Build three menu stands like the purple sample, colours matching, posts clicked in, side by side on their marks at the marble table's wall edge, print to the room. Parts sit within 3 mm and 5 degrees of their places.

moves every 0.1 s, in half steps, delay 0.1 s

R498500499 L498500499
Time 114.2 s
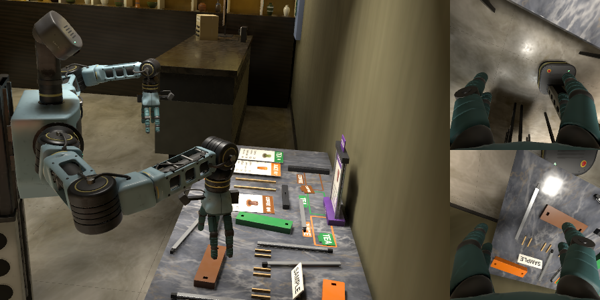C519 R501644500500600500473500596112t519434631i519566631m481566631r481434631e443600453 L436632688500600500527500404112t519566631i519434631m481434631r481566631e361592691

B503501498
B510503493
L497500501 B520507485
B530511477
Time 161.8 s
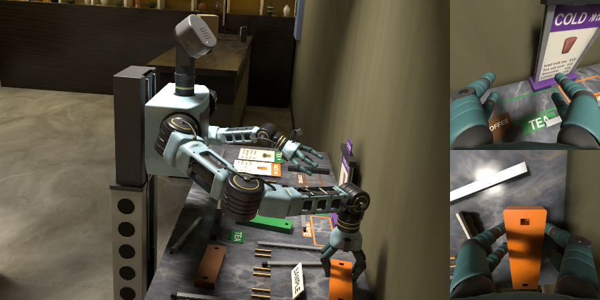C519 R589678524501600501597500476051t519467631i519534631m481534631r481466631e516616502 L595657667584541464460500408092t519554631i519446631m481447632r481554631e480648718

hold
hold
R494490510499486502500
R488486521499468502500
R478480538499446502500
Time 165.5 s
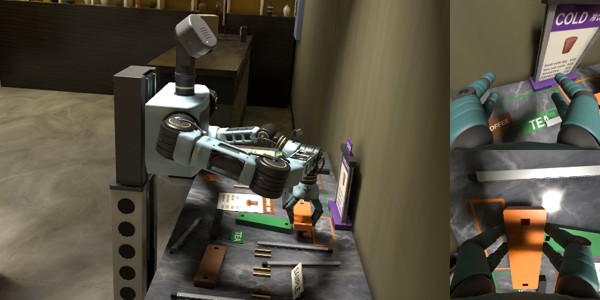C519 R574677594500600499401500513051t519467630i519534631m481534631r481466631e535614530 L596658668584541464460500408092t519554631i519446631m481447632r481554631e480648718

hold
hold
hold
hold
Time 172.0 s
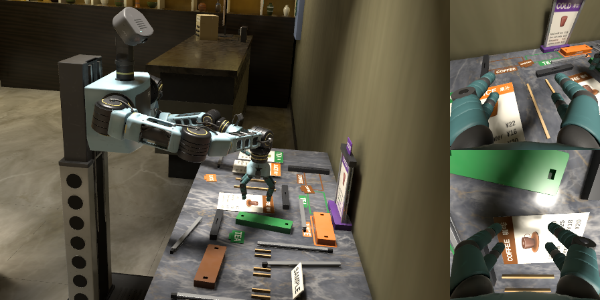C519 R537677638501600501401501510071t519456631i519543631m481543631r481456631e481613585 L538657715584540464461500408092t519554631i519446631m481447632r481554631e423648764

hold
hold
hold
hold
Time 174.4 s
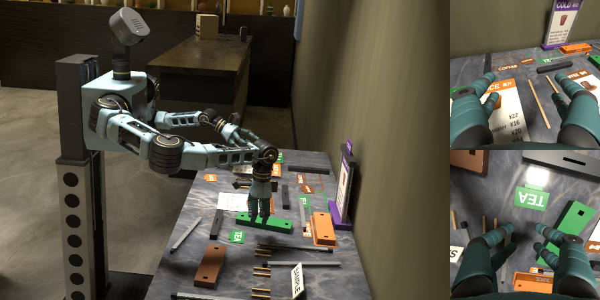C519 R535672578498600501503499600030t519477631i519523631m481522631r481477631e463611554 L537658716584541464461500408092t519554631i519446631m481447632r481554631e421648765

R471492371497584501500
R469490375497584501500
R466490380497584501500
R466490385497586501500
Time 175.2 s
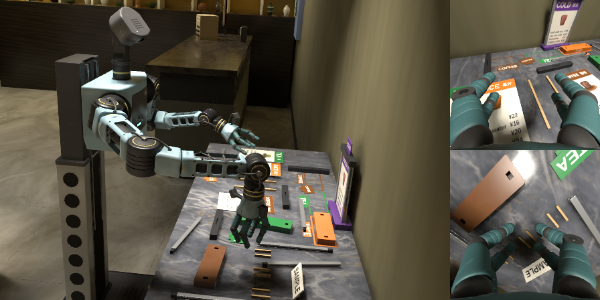C519 R525669541497600501582502557030t519477631i519523631m481523631r481477631e450608542 L537657716584541464461500408092t519554631i519446631m481447632r481554631e421648765

R460490411497584498500
R463490419498580499500
R471492442498560499500
hold
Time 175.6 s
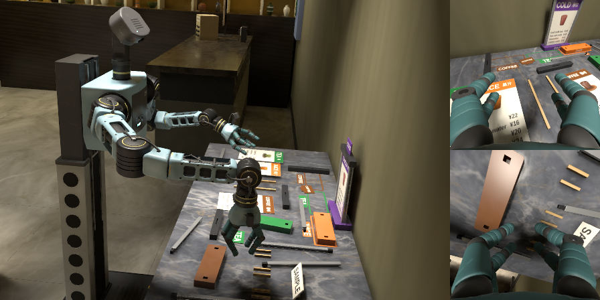C519 R519668528498600501598502518030t519477631i519523631m481523631r481477631e445608539 L537657716584541464461500408092t519554631i519446631m481447632r481554631e421648765

hold
hold
hold
hold
hold
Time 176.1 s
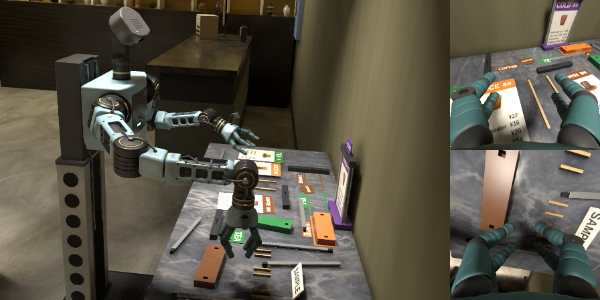C519 R518668527498600500599502512030t519477631i519523631m481523631r481477631e444608538 L537657716584541464461500408092t519554631i519446631m481447632r481554631e421648765

hold
R500498504
hold
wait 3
R487498481500526500500
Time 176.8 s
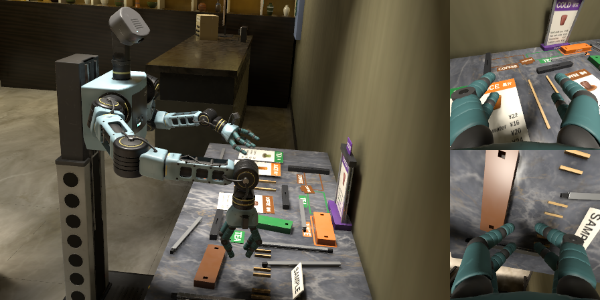C519 R519668527498600500599502512030t519477631i519523631m481523631r481477631e444608539 L537657716584541464461500408092t519554631i519446631m481447632r481554631e421648765

R477496459500552500500e488494493
R467494445498574499500e479490488
R464494441498582499500
R465494444498584499500
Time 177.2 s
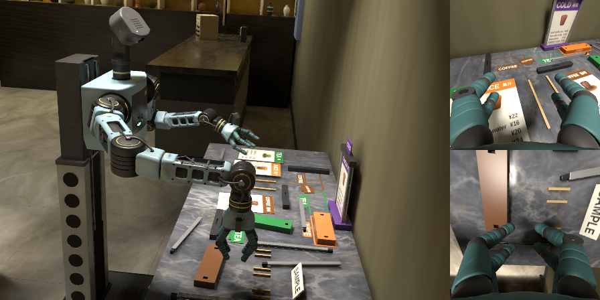C519 R515667520499600500598502480030t519477631i519523631m481523631r481477631e441607537 L537657716584541464461500408092t519554631i519446631m481447632r481554631e421648765

R466496446498586499500
R468496450498586499500
R470498456498586499500
R472498459498586499500
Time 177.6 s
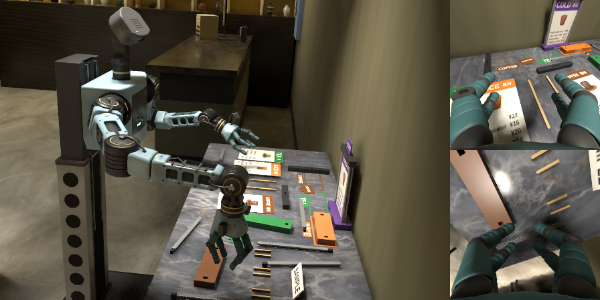C519 R510667512499600500579501438030t519477631i519523631m481523631r481477631e438606536 L537657716584541464461500408092t519554631i519446631m481447632r481554631e421648765

R477500464498586499500
R479500468498584499500
R481502469498584499500
R483502472500586500500
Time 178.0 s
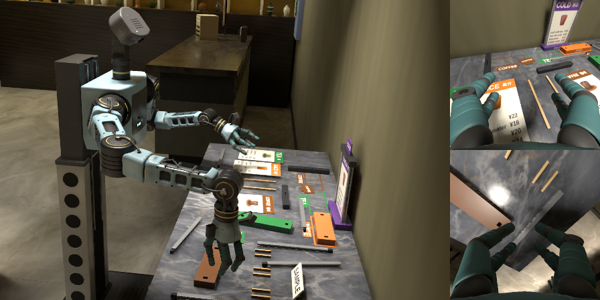C519 R507667506499600500543500410030t519477631i519523631m481523631r481477631e436606535 L537657716584541464461500408092t519554631i519446631m481447632r481554631e421648765

R486504476500584500500
R489504482500574500500
R492504486498560499500e498492499
R493502492498544499500e498494499
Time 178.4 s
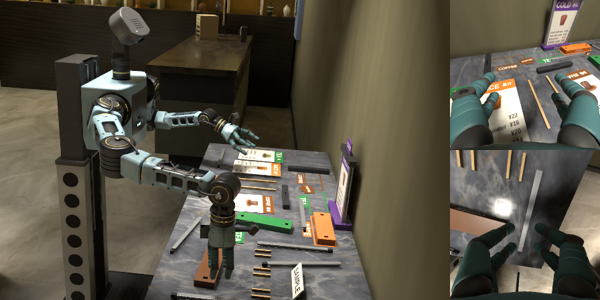C519 R505668503500600501503501400030t519477631i519523631m481523631r481477631e436607535 L537657716584541464461500408092t519554631i519446631m481447632r481554631e421648765

R494500494498530499500
R497500498500518500500
R498498499500510500500
hold
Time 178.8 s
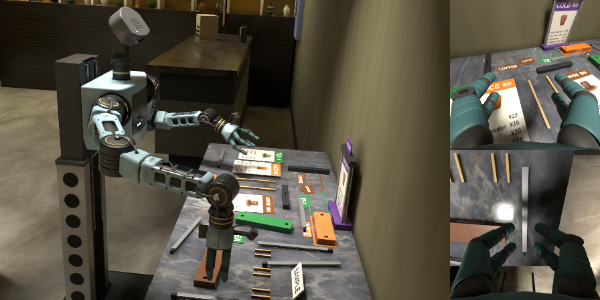C519 R505668502500600500489500401030t519477631i519523631m481523631r481477631e436606535 L537657716584541464461500408092t519554631i519446631m481447632r481554631e421648765

hold
hold
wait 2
R486528504
R474558506
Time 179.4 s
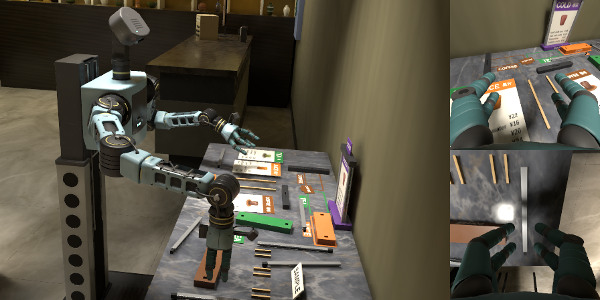C519 R505669502500600500488500401030t519477631i519523631m481523631r481477631e436606535 L537657716584541464461500408092t519554631i519446631m481447632r481554631e421648765

R464582507
R462590506
R472582505499500497500
R484572505
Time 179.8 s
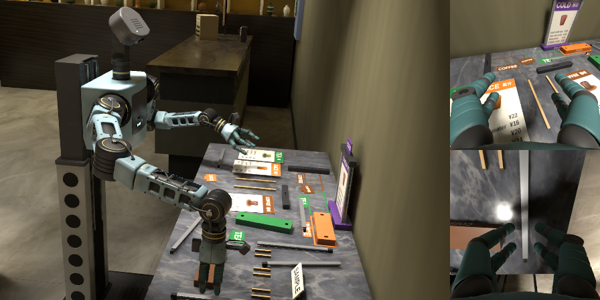C519 R500682503500600500488500401030t519477631i519523631m481523631r481477631e432609534 L537657716584541464461500408092t519554631i519446631m481447632r481554631e421648765

R492552502
R496534503
R497518501
R497506501500500500500
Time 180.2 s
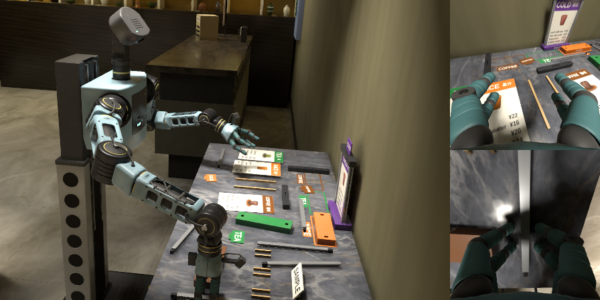C519 R499689503501600500488500401030t519477631i519523631m481523631r481477631e432611534 L537657716584541464461500408092t519554631i519446631m481447632r481554631e421648765

hold
Rt500504500i500496500m500496500r500504500
hold
Rt500504500
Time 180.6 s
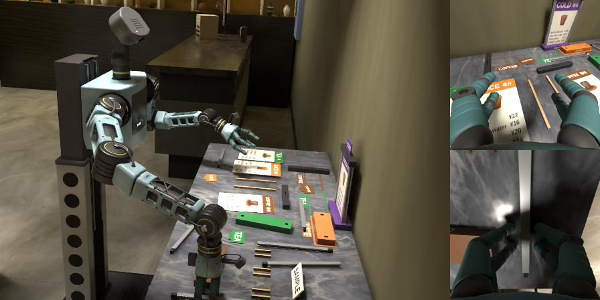C519 R499689503500600500488500401026t519479631i519521631m481522631r481479631e432611535 L537658716584541464461500408092t519554631i519446631m481447632r481554631e421648765

Rt500504500i500496500m500496500r500504500
Rt500504500i500496500m500496500r500504500
Rt500504500i500496500m500496500r500504500
Rt500504500i500496500m500496500r500504500
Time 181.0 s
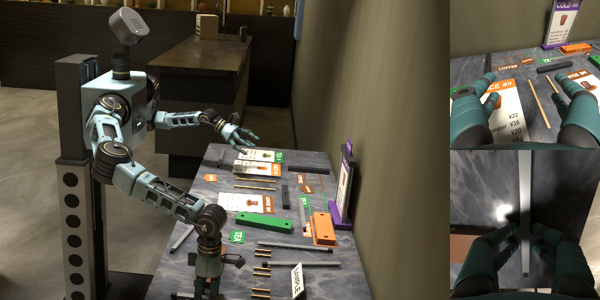C519 R499689503500600500488500401017t519483631i519517631m481519631r481481631e432611535 L537658716584541464461500408092t519554631i519446631m481447632r481554631e421648765

Rt500504500i500496500m500495500r500504500
Rt500504500i500496500r500505500
Rt500505500i500496500m500501500r500499500
Rt500507497i500490496m500489496r500510496
